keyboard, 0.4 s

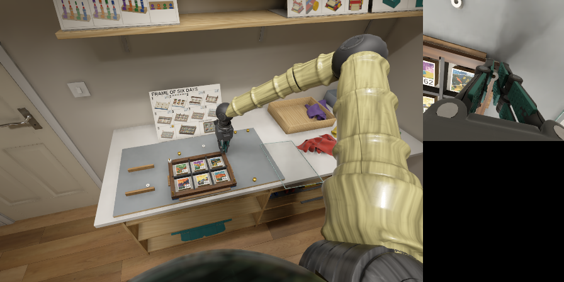R 62 719 689, 0 100 0, 97 0 23, 11. Base. Head -24 44. Camera 1651, 0 70 72, 100 0 0

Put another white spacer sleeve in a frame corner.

> f12 x11
